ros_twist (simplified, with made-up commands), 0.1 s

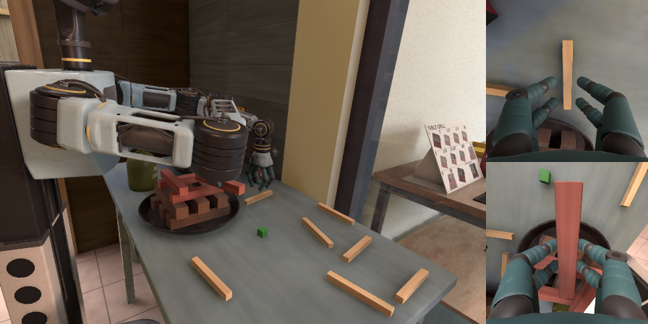R 394 -53 1010, 0 -1 -100, -82 -58 1, 21, tips 19 -18 130, 19 19 131, -19 19 131, -19 -19 130. L 592 99 911, 0 0 -100, 43 -90 0, 27, tips 19 22 131, 19 -22 131, -19 -21 131, -19 22 131. Base. Camera 219 -776 1321, 31 90 -32, 95 -31 5

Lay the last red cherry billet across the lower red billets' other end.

right_twist: {linear: {x: -0.028, y: 0.242, z: 0.009}, angular: {x: 0.00, y: 0.01, z: -0.63}}
right_gripper: {position: 0.007}
right_thumb: {thumb_x: 0.000, thumb_y: 0.000, thumb_z: 0.000}
right_index: {index_x: 0.000, index_y: 0.000, index_z: 0.000}
right_middle: {middle_x: 0.000, middle_y: 0.000, middle_z: 0.000}
right_ring: {ring_x: 0.000, ring_y: 0.000, ring_z: 0.000}
left_twist: {linear: {x: 0.000, y: 0.003, z: 0.000}, angular: {x: 0.00, y: 0.00, z: 0.00}}
left_gripper: {position: 0.027}
left_thumb: {thumb_x: 0.000, thumb_y: 0.000, thumb_z: 0.000}
left_index: {index_x: 0.000, index_y: 0.000, index_z: 0.000}
left_middle: {middle_x: 0.000, middle_y: 0.000, middle_z: 0.000}
left_ring: {ring_x: 0.000, ring_y: 0.000, ring_z: 0.000}
cmd_vel: {linear: {x: 0.000, y: 0.000}, angular: {z: 0.00}}
